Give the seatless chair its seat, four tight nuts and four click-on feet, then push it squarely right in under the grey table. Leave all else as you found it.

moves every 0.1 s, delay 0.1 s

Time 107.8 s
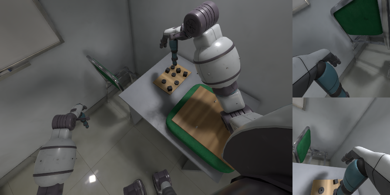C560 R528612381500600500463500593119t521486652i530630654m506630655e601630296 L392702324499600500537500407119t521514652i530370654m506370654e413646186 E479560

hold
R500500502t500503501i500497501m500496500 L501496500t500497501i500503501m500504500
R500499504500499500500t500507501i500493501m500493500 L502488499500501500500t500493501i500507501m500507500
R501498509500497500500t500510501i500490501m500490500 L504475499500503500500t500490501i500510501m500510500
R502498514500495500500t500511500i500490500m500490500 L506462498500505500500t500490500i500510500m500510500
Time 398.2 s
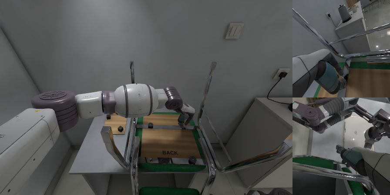C536 R579677303430537561429467438000t583618598i533601630m507605637e602650185 L554639375500600500416500445000t523457651i525429653m509444587e425569325 E500535

Lt496495499i502505498
Lt497497500i503503499
Lt496496500i504503499
Lt496495500i504504500
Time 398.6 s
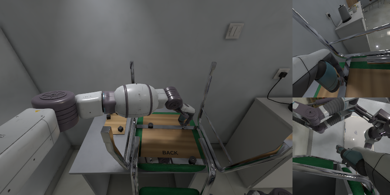C536 R579677303430537561429467438000t583618598i533601630m507605637e602650185 L554639375500600500416500445000t518450649i528435651m509444587e425569325 E500535

Lt496494500i504504500
Lt497494500i503504499
Lt498495500i502504499
Lt490511503i507490504
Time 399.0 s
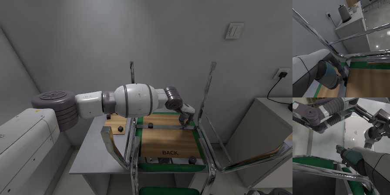C536 R579677303430537561429467438000t583618598i533601630m507605637e602650185 L554639375500600500416500445000t514445650i533439651m509444587e425569325 E500535

Lt489515503i509487505
Lt490514502i509487503
Lt497509501i503492501
Lt505509500i495491500
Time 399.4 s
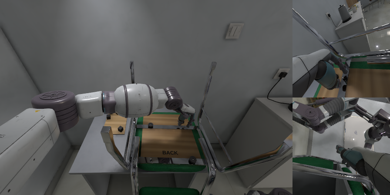C536 R579677303430537561429467438000t583618598i533601630m507605637e602650185 L554639375500600500416500445003t502458653i543426655m509444587e425569325 E500535

Lt514510500i487491500
Lt517509500i483492500
Lt513504500i487498500
Lt507494499i494507499
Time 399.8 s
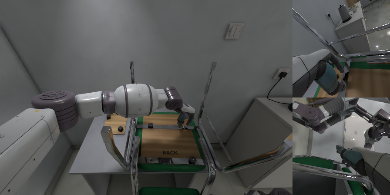C536 R579677303430537561429467438000t583618598i533601630m507605637e602650185 L554639375500600500417500445019t518469653i527416655m509444587e425569325 E500535

Lt504485497i500515497
Lt503482496i502517496
Lt498488497i502513497
Lt496494498i502506498
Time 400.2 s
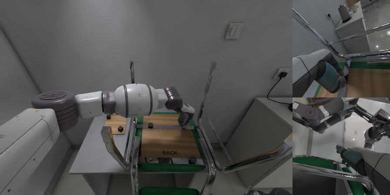C536 R579677303430537561429467438000t583618598i533601630m507605637e602650185 L554639375500600500416500445000t524453650i526432652m509444587e425569325 E500535

Lt495497499i503503499
Lt495496500i503503499
Lt496495500i504503499
Lt496494500i504504499
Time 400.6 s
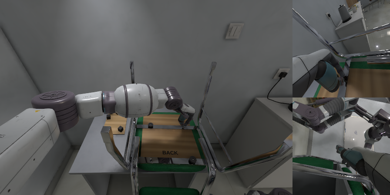C536 R579677303430537561429467438000t583618598i533601630m507605637e602650185 L554639375500600500416500445000t518450649i529435651m509444587e425569325 E500535

Lt497494500i504504500
Lt497495500i502504500
Lt498496500i501504499
Lt490513503i508488504
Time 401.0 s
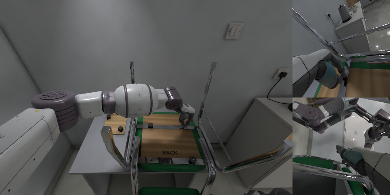C536 R579677303430537561429467438000t583618598i533601630m507605637e602650185 L554639375500600500416500445000t513443650i534440651m509444587e425569325 E500535

Lt488516503i510485504
Lt491515502i508486503
Lt500511500i499490501
Lt510511500i490490500
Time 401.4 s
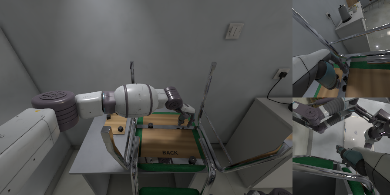C536 R579677303430537561429467438000t583618598i533601630m507605637e602650185 L554639375500600500416500445004t502459653i543425654m509444587e425569325 E500535

Lt517510500i484491500
Lt516506500i486496500
Lt510498499i492503499
Lt504488498i497512498
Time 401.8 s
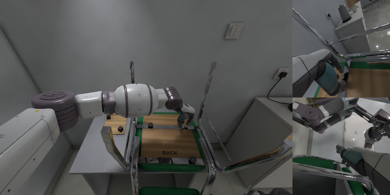C536 R579677303430537561429467438000t583618598i533601630m507605637e602650185 L554639375500600500417500445019t518469653i527416655m509444587e425569325 E500535

Lt502483497i500517497
Lt498485497i502515497
Lt497491498
Lt496496499i502504499
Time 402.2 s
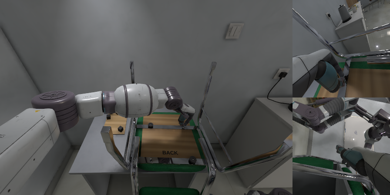C536 R579677303430537561429467438000t583618598i533601630m507605637e602650185 L554639375500600500416500445000t521452650i526434651m509444587e425569325 E500535

Lt496497499i503503499
Lt496495499i504503499
Lt496494500i504504499
Lt497494500i504504499
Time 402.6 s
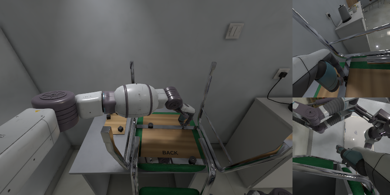C536 R579677303430537561429467438000t583618598i533601630m507605637e602650185 L554639375500600500416500445000t516449649i530436651m509444587e425569325 E500535

Lt497494500i503504499
Li502504500
Lt490512503i507489504
Lt488516503i509486504
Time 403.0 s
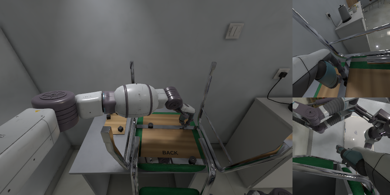C536 R579677303430537561429467438000t583618598i533601630m507605637e602650185 L554639375500600500416500445000t513443650i534440651m509444587e425569325 E500535

Lt490514502i509487503
L500501500t498509501i502492501
Lt507510500i493491500
Lt515510500i486491500
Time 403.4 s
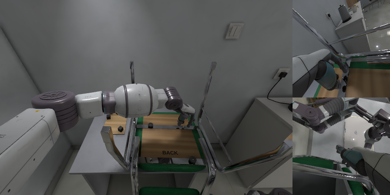C536 R579677303430537561429467438000t583618598i533601630m507605637e602650185 L554639375500600500416500445006t503460653i542424655m509444587e425569325 E500535

Lt517508500i484493500
Lt512502500i489499500
Lt506492499i495509499
Lt503484497i500516497
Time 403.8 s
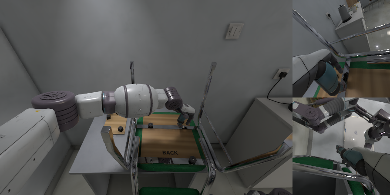C536 R579677303430537561429467438000t583618598i533601630m507605637e602650185 L554639375500600500417500445017t521468653i524417655m509444587e425569325 E500535

Lt502483496i501517496
Lt498489497i502511497
Lt496495498i502505498
Lt495497499i503503499
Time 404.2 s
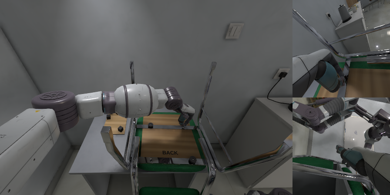C536 R579677303430537561429467438000t583618598i533601630m507605637e602650185 L554639375500600500416500445000t522452649i526434651m509444587e425569325 E500535

Lt495496499i504503499
Lt496495500i505504499
Lt496494501i504504500
Lt497494501i503504500
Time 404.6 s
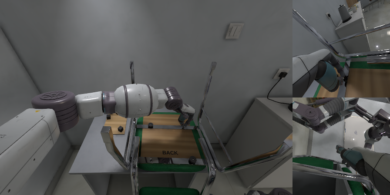C536 R579677303430537561429467438000t583618598i533601630m507605637e602650185 L554639375500600500416500445000t516448649i531437651m509444587e425569325 E500535

Lt498495501i502504500
Lt499496500i502504499
Lt489514502i508487504
Lt488517502i510484504
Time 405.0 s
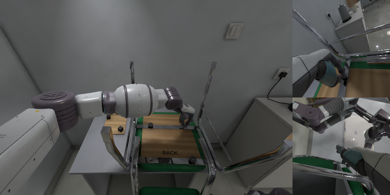C536 R579677303430537561429467438000t583618598i533601630m507605637e602650185 L554639375500600500416500445000t513443650i534441651m509444587e425569325 E500535

Lt491516502i507486504
Lt502512501i498490501
Lt512511500i488490500
Lt517509500i483491500
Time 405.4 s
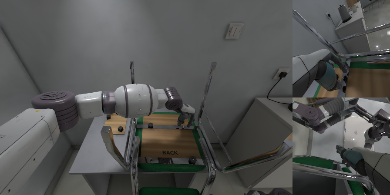C536 R579677303430537561429467438000t583618598i533601630m507605637e602650185 L554639375500600500416500445009t505463653i540422655m509444587e425569325 E500535

Lt514505500i486496500
Lt508496499i493505499
Lt504487497i499514497
Lt503482496i502518496
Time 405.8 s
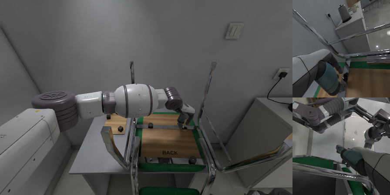C536 R579677303430537561429467438000t583618598i533601630m507605637e602650185 L554639375500600500417500445017t521468653i524417655m509444587e425569325 E500535

Lt498486497i502514497
hold
Lt496496499i502503499
Lt496496500i503503499
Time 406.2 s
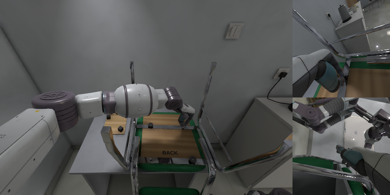C536 R579677303430537561429467438000t583618598i533601630m507605637e602650185 L554639375500600500416500445000t521451650i526434652m509444587e425569325 E500535

Lt495495500i504503499
Lt496494500i505504499
Lt496494500i504504499
Lt498495500i503505499
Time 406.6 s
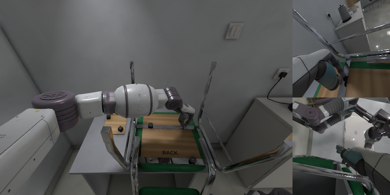C536 R579677303430537561429467438000t583618598i533601630m507605637e602650185 L554639375500600500416500445000t515448650i531436651m509444587e425569325 E500535

Lt498496500
Lt490513503i507489505
Lt488516503i510485505
Lt490514502i508487503
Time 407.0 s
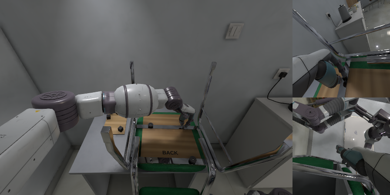C536 R579677303430537561429467438000t583618598i533601630m507605637e602650185 L554639375500600500416500445000t508450652i537434653m509444587e425569325 E500535

Lt499510500i501491500
Lt509510500i492491500
Lt517510500i485491500
Lt517508500i484493500
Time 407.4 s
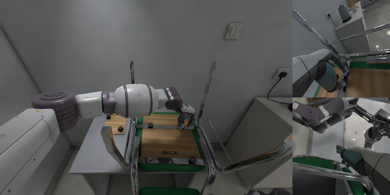C536 R579677303430537561429467438000t583618598i533601630m507605637e602650185 L554639375500600500416500445012t508464653i537420655m509444587e425569325 E500535

Lt511500499i490501499
Lt505490498i496510498
Lt502483497i500517497
Lt498484497i502516497
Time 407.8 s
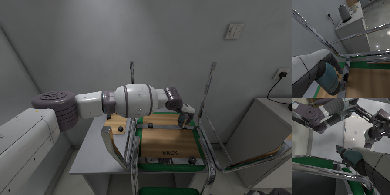C536 R579677303430537561429467438000t583618598i533601630m507605637e602650185 L554639375500600500416500445013t522465652i524420654m509444587e425569325 E500535

hold
Lt497495499i503505499
Lt496497499i503503499
Lt496496499i504503499
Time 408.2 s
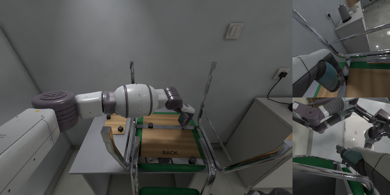C536 R579677303430537561429467438000t583618598i533601630m507605637e602650185 L554639375500600500416500445000t520451650i527434652m509444587e425569325 E500535

Lt496495500i504504499
Lt496494500i504504499
Lt497494500i503504499
Lt498495500i502504499
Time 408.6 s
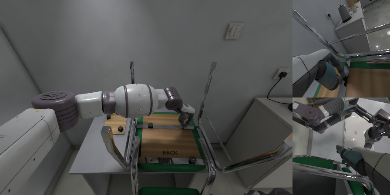C536 R579677303430537561429467438000t583618598i533601630m507605637e602650185 L554639375500600500416500445000t514446650i533438651m509444587e425569325 E500535

Lt490511503i507490504
Lt489515503i509487505
Lt490514502i509487504
Lt497509500i503492501
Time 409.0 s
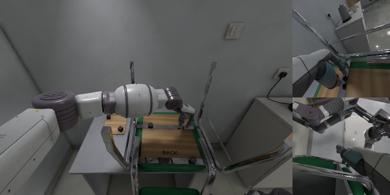C536 R579677303430537561429467438000t583618598i533601630m507605637e602650185 L554639375500600500416500445000t504455653i541429655m509444587e425569325 E500535

Lt505509500i495491500
Lt514510500i487490500
Lt517509500i483492500
Lt513503500i487498500
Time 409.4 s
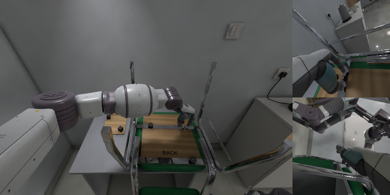C536 R579677303430537561429467438000t583618598i533601630m507605637e602650185 L554639375500600500416500445015t512466653i533417655m509444587e425569325 E500535

Lt507494499i494507499
Lt504485497i500515497
Lt502483496i501518496
Lt498488497i502513497
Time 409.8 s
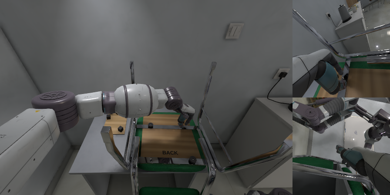C536 R579677303430537561429467438000t583618598i533601630m507605637e602650185 L554639375500600500416500445003t523459651i525427653m509444587e425569325 E500535

Lt496494499i502507498
Lt495497500i503503499
Lt496496500i504503499
Lt496495499i504503499
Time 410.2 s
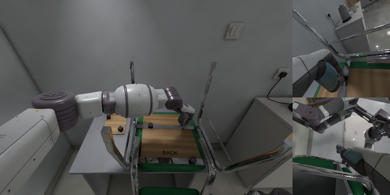C536 R579677303430537561429467438000t583618598i533601630m507605637e602650185 L554639375500600500416500445000t519451650i528435651m509444587e425569325 E500535

Lt496494499i504504499
Lt496494500i503504499
Lt497495501i502504500
Lt499496501i502504500
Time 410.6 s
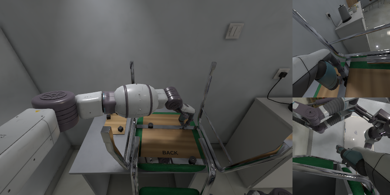C536 R579677303430537561429467438000t583618598i533601630m507605637e602650185 L554639375500600500416500445000t514445650i533439650m509444587e425569325 E500535

Lt490513503i508488504
Lt488516502i510485504
Lt491515501i508486503
Lt500511500i499490501
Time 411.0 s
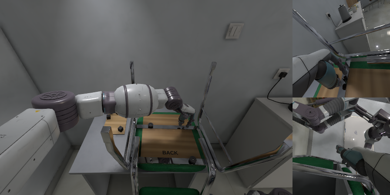C536 R579677303430537561429467438000t583618598i533601630m507605637e602650185 L554639375500600500416500445000t503456652i542428654m509444587e425569325 E500535

Lt511511500i490490500
Lt517510500i484491500
Lt515506500i485495500
Lt509498499i491503499
